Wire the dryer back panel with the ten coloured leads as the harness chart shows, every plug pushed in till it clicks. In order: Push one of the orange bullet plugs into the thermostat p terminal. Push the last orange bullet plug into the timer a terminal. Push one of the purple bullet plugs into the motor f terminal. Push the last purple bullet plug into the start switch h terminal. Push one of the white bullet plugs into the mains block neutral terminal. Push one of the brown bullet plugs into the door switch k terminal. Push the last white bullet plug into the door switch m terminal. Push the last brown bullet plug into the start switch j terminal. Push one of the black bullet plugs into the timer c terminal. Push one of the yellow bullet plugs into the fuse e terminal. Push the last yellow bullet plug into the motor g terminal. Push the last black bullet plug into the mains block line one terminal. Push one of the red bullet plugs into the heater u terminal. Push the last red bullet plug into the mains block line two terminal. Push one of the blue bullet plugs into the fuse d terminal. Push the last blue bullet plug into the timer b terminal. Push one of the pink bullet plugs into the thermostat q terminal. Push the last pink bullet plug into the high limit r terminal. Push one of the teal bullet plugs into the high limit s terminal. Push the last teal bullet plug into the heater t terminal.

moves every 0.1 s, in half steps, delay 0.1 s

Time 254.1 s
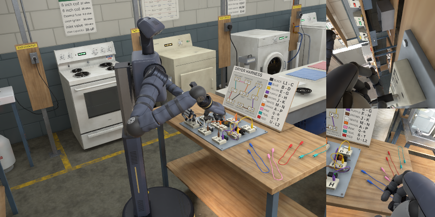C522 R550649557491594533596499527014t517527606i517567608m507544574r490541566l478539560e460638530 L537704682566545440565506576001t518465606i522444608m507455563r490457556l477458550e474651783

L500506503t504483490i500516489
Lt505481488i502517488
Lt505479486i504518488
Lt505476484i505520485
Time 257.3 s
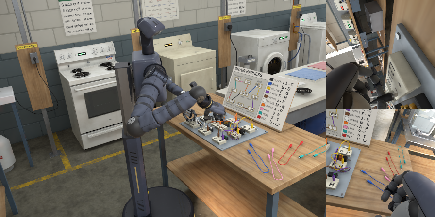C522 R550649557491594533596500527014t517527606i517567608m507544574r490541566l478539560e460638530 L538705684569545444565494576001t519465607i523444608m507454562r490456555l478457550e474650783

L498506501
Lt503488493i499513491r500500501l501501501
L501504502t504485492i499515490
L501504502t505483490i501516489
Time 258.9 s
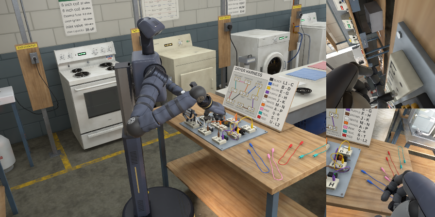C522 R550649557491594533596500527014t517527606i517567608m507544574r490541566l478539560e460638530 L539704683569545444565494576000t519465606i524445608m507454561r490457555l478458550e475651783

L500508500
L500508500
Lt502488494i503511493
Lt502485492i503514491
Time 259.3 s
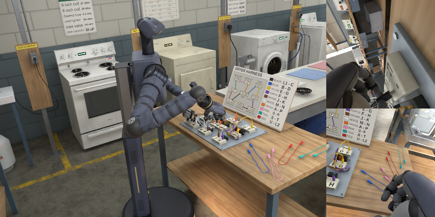C522 R550649557491594533596499527014t517527606i517567608m507544574r490541566l478539560e460638530 L539705683569545444565494576001t519465606i519444608m507454562r490456556l478458551e474651783

Lt502483490i504516489
Lt502481488i504518487
Lt503478486i505520484
L497504502t503477485i506521483
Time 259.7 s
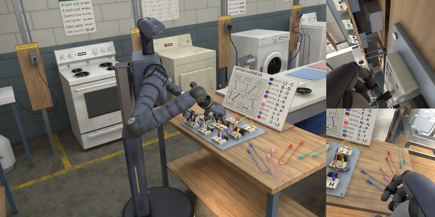C522 R550649557491594533596500527014t517527606i517567608m507544574r490541566l478539560e460638530 L539705683569545444565494576000t520464606i519444608m507454562r490456556l478458551e474651783

L494504505i505521483
L492506506
L493508507
L493510507
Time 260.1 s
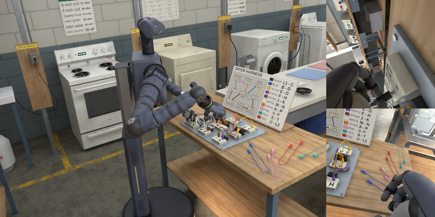C522 R550649557491594533596500527014t517527606i517567608m507544574r490541566l478539560e460638530 L538705683569545444565494576000t519464606i519444608m507454562r490456556l478458551e473651783

L493510507
L495512506
L496514508
L496516508
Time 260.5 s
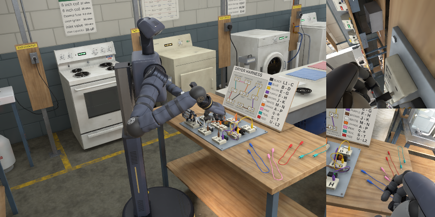C522 R550649557491594533596499527014t517527606i517567608m507544574r490541566l478539560e460638530 L538706683570544444565494576000t518464606i519444608m507454562r490456556l478458551e473651783

L497518507
L497520507t503477484
L497522507
L497524507
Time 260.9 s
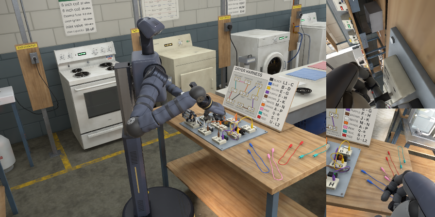C522 R550649557491594533596499527014t517527606i517567608m507544574r490541566l478539560e460638530 L538707683569545444565494576000t516464605i519444608m507454562r490456556l478458551e473652782

L499524508
hold
L500520507t507479486
hold
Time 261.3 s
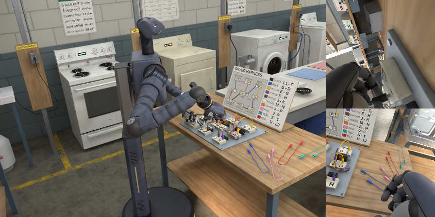C522 R550649557491594533596499527014t517527606i517567608m507544574r490541566l478539560e460638530 L537707683569545443565494576000t513463604i518443608m507454562r490456556l478458551e473652782

hold
L499514508
L500508510
L499506513
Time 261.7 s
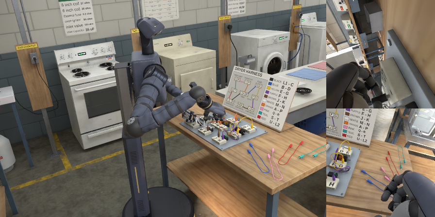C522 R550649557491594533596499527014t517527606i517567608m507544574r490541566l478539560e460638530 L537708683569545444565495576000t512463604i518443608m507454562r490456556l478458551e472652782

L501506514
L501508514
L501512514
L499516513
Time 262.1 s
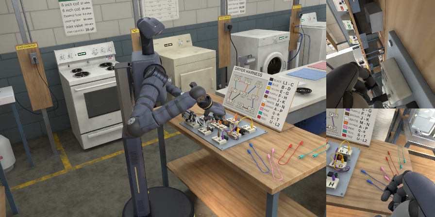C522 R550649557491594533596499527014t517527606i517567608m507544574r490541566l478539560e460638530 L537707684569545443565495576000t513463605i518443608m507454562r490456556l478458551e472652782

L501520512e503498500
L502520513
L502522513
L502524513
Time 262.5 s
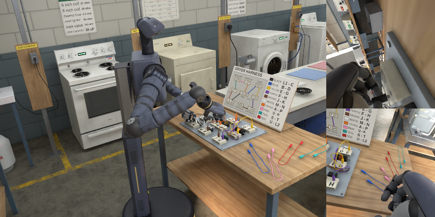C522 R550649557491594533596499527014t517527606i517567608m507544574r490541566l478539560e460638530 L537708684569544443565495576000t512462605i518443608m507454562r490456556l478458551e472651782

hold
hold
L502520513
hold
hold
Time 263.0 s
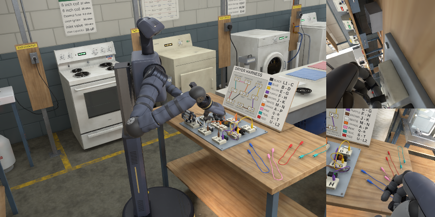C522 R550649557491594533596499527014t517527606i517567608m507544574r490541566l478539560e460638530 L537708684569544443565495576000t511462604i518443608m507454562r490456556l478458551e472652782

L502512506
L501504502
L503496500t509480487i505522483
L501488502
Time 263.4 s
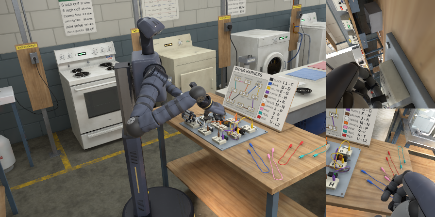C522 R550649557491594533596500527014t517527606i517567608m507544574r490541566l478539560e460638530 L537708684569545444565495576000t513463605i519443608m507454562r490456556l478458551e473651783

L501480502
L500476503
L498478501t506482488i504520486
L500478500t505486491i503516489m500500499r500500499
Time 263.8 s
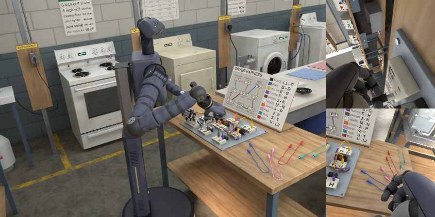C522 R550649557491594533596499527014t517527606i517567608m507544574r490541566l478539560e460638530 L537703684569545444565494576000t514463605i519443608m507454562r490456556l478458551e473649784

L500480500t504490495i502512493l500500499
L500486500t504491496i502510494
L500492500l501500500
L500498500t504491495m500500501
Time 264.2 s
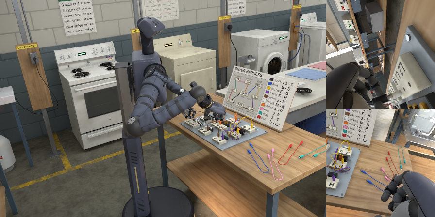C522 R550649557491594533596500527014t517527606i517567608m507544574r490541566l478539560e460638530 L537700684569545444565494576000t514464605i521444608m507454561r490457555l477458550e474647785

hold
hold
L495488504i499509495r500500501
L489470508t503492496i499508495
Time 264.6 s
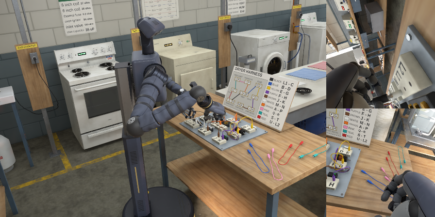C522 R550649557491594533596500527014t517527606i517567608m507544574r490541566l478539560e460638530 L537699684569545444565494576000t514464605i520444608m507454562r490456555l478458550e473646786

L477446519502498503500
L469428529506498508500i502508496
L472434530514496517500t503492497
L478452528518492524500t503491496i502509495
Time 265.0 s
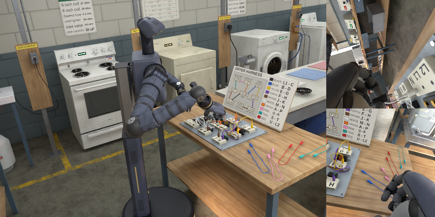C522 R550649557491594533596499527014t517527606i517567608m507544574r490541566l478539560e460638530 L531686690567553448564494577000t514464605i519443608m507454562r490457556l478458550e472631793

L483466527520490528500t503492496
L484474526521492529500t502493497i500507496
L486482525519492530500
L486488525519490530500
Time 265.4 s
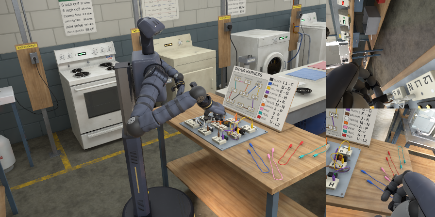C522 R550649557491594533596500527014t517527606i517567608m507544574r490541566l478539560e460638530 L527681696556573462560496580001t514464605i518443608m507454562r490457556l478458550e473622795

L484494526519490530500
L486496525519492530500
L486496525519492530500
L487498527518492529500
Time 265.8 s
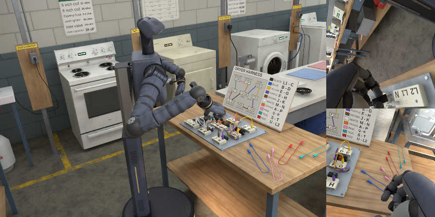C522 R550649557491594533596500527014t517527606i517567608m507544574r490541566l478539560e460638530 L523680703540589477555497583001t514464605i518443608m507454562r490457556l478458550e475621795

L487500527517492530500
L486500525518492532500
L488502524518492532500
L489506525518492532500
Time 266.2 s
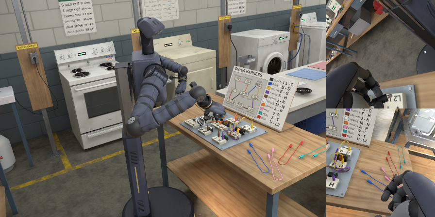C522 R550649557491594533596499527014t517527606i517567608m507544574r490541566l478539560e460638530 L519681709519598491551498586001t514464605i518443608m507454562r490457556l478458550e479624795

L486512525516492533500
L486518525516492533500e521512495
L487526527516492533500e520516493
L487538527515494531500
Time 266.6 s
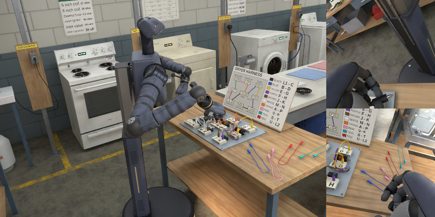C522 R550649557491594533596499527014t517527606i517567608m507544574r490541566l478539560e460638530 L515685715494600504546499589001t514464605i518443608m507454562r490457556l478458550e483627793

L486564518510494525500
L488586511507496517500
L487596507505498511500t502492496i502508496
L489594505505498506500t501490495i502510495
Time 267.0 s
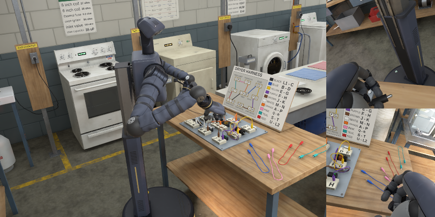C522 R550649557491594533596500527014t517527606i517567608m507544574r490541566l478539560e460638530 L512702718479597509543500590000t514464605i519443608m507454562r490457556l478458550e484636790

L492584503504498505500t502489494i502511494
L494570502502500503500t503487493i502513492
L498548501501500502500t504486492i503514491
L498526501t504484491i503516490
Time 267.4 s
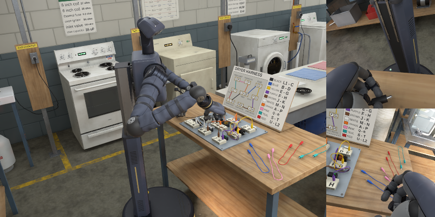C522 R550649557491594533596500527014t517527606i517567608m507544574r490541566l478539560e460638530 L510717719475596511542500591000t512464605i518444608m507454562r490457556l478458550e485643786

L500510500t504486492i503514491
Lt503491495i502510494r500500499
Lt503493497i501507496
hold
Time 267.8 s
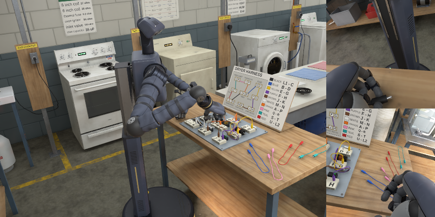C522 R550649557491594533596500527014t517527606i517567608m507544574r490541566l478539560e460638530 L510719719476596511542500591000t512464605i519444608m507454562r490457555l478458550e485643786

Lt502495497i501505497
Lt501498499i500502499
Lt500501500i500499500
Lt500502500i500498500
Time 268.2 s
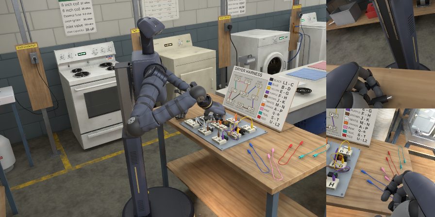C522 R550649557491594533596500527014t517527606i517567608m507544574r490541566l478539560e460638530 L510719719476596511542500591001t512465605i519442609m507454562r490457555l478458550e485643786

Lt500504500i500497499
Lt500505500i500496499
Lt502509502i499491499m500501505r500503503l500502503
Lt503505501i498493500m500501506r500502506l501503504
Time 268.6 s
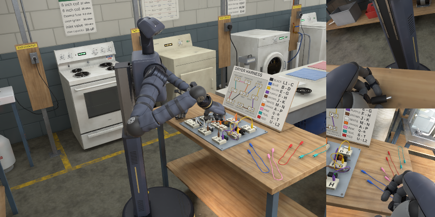C522 R550649557491594533596500527014t517527606i517567608m507544574r490541566l478539560e460638530 L510719719476596511542500591010t513471606i519437608m507455563r490457556l478458551e485643786

Lt504502501m500500506r500501505l500502504
Lm499500506r500501507
Lt502500500m499501505l500499504
L500494500m500501504r500501504
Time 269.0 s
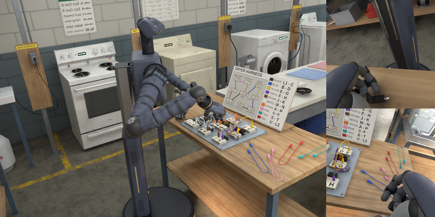C522 R550649557491594533596500527014t517527606i517567608m507544574r490541566l478539560e460638530 L510719719476596511542500591014t516473607i517433608m506456572r490460564l478460556e485643786

L502488499
L509478496l500500501
L517472493m500500501l501501502
L528472487
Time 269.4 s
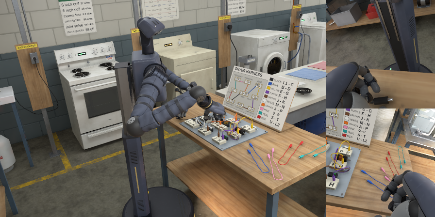C522 R550649557491594533596500527014t517527606i517567608m507544574r490541566l478539560e460638530 L512714718476596511542500591014t517473606i517433608m506456574r490460566l478460559e486643786

L533476484l500501501
L534474485
L526474488
L513484493
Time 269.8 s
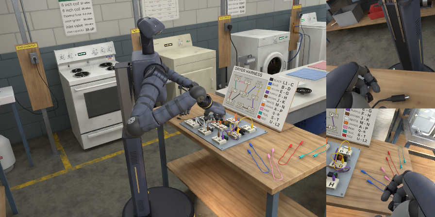C522 R550649557491594533596500527014t517527606i517567608m507544574r490541566l478539560e460638530 L519709715476596511542500591014t517473606i517433608m506456574r490460566l478461560e491644784

L503494498
hold
hold
L500476500
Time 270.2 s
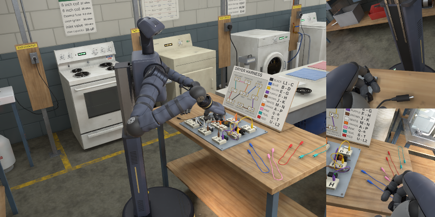C522 R550649557491594533596500527014t517527606i517567608m507544574r490541566l478539560e460638530 L519708715476596511542500591014t517473606i517433608m506456574r490460566l478461560e491644784

L501448504500498500500
L502426520500484500500
L506418540501466502500
L509426553500456503500
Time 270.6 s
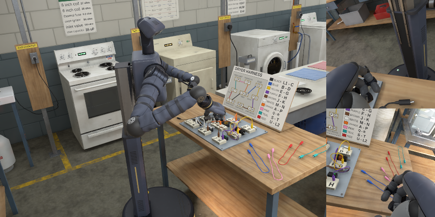C522 R550649557491594533596500527014t517527606i517567608m507544574r490541566l478539560e460638530 L520693719474596508530500595014t517473606i517433608m506456574r490460566l478461560e487634790

L509442557500452503500
L510452559500450503500
L511454556500450503500
L510456555500450503500
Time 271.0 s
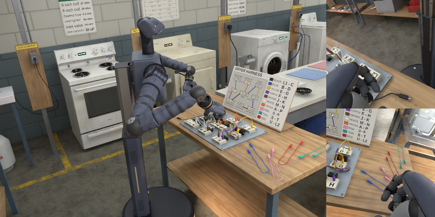C522 R550649557491594533596500527014t517527606i517567608m507544574r490541566l478539560e460638530 L522681731472596498493500600014t517473606i517433608m506456574r490460566l478461560e474615796

L509458553500450503500
L509460553500450503500
L507460554500450503500e449416490
L507462554498450501500
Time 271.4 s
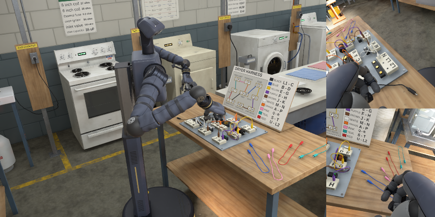C522 R550649557491594533596500527014t517527606i517567608m507544574r490541566l478539560e460638530 L524672742472595487456500590014t517473606i517433608m506456574r490460566l478461560e462595796

L507462551500450500500
L506462550500450503500
L506460550498450501500
L507460551498450501500
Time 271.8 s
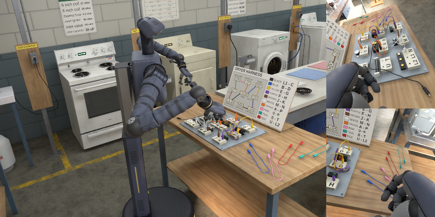C522 R550649557491594533596500527014t517527606i517567608m507544574r490541566l478539560e460638530 L526663753479595476426500567014t517473606i517433608m506456574r490460566l478461560e452581791

L507462551498450501500
L506462550498450501500e454474474
L506462550498452501500e451488476
L506464545498454501500e455496478
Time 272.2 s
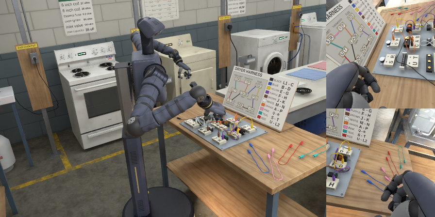C522 R550649557491594533596500527014t517527606i517567608m507544574r490541566l478539560e460638530 L528655764489594469406500534014t517473606i517433608m506456574r490460566l478461560e442574785

L505468541498458501500e462500481
L505474534500468500500
L503480525500476500500
L502490513
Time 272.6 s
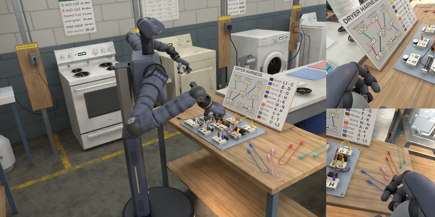C522 R550649557491594533596500527014t517527606i517567608m507544574r490541566l478539560e460638530 L529649771497594466400500509014t517473606i517433608m506456574r490460566l478461560e435573781

L501498502500496500500
L500500500
hold
hold
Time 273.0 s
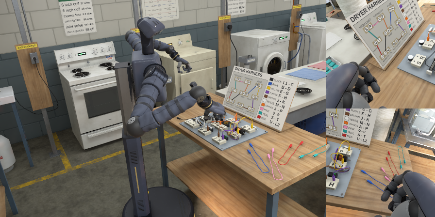C522 R550649557491594533596500527014t517527606i517567608m507544574r490541566l478539560e460638530 L529649772498594466400500507014t517473606i517433608m506456574r490460566l478461560e435572781

hold
B500500503
B500500511
B500500524
R501500502 L498500501 B500500536
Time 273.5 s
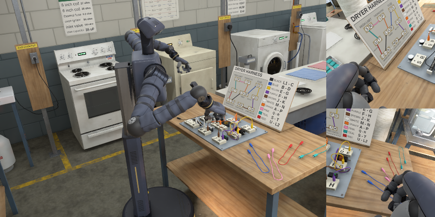C522 R552649559491594533596499529014t517527606i517567608m507544574r490541566l478539560e464638531 L527649773498594466400500505014t517473606i517433608m506456574r490460566l478461560e431572780

B500500547
B500500556
R501498502 L498500501 B500500564
B500500570
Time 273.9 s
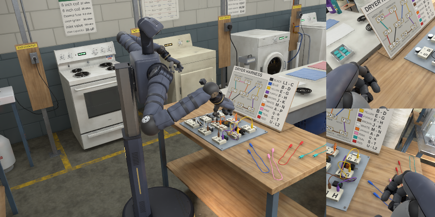C522 R566649574486594531590500543014t517527606i517567608m507544574r490541566l478539560e485638533 L508649782503594466401500490014t517473606i517433608m506456574r490460566l478461560e411572773

L498500501 B500500574
B500500576
R498500501 B500500576
B500500574
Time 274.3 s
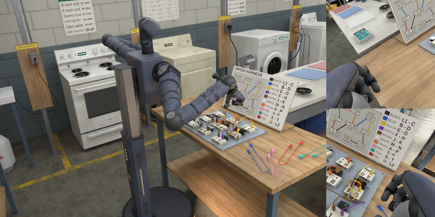C522 R582649601479594527578500562014t517527606i517567608m507544574r490541566l478539560e513638542 L478649790511594467405500468014t517473606i517433608m506456574r490460566l478461560e385572759

B500500570
B500500564
B500500556
B500500547
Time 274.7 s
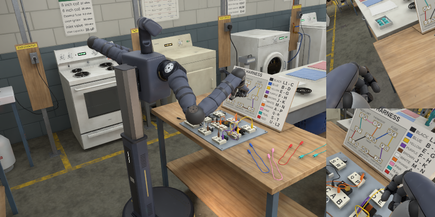C522 R591649627474594522564500577014t517527606i517567608m507544574r490541566l478539560e535638555 L450649791518594470414500449014t517473606i517433608m506456574r490460566l478461560e367572742

L502500499 B500500536
R500500497 B500500525
L503500500 B500500513
R500500497 B498500498
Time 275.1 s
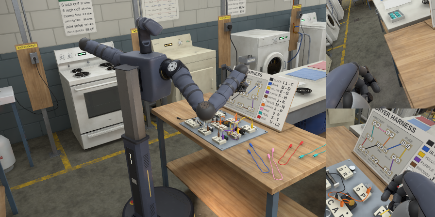C522 R593649640472594519556500583014t517527606i517567608m507544574r490541566l478539560e543638561 L437649789521594472420500440014t517473606i517433608m506456574r490460566l478461560e360572734

L503500500 B491500479
B483501461
R496500491 L498496494 B477501447
L497496492 B474501441
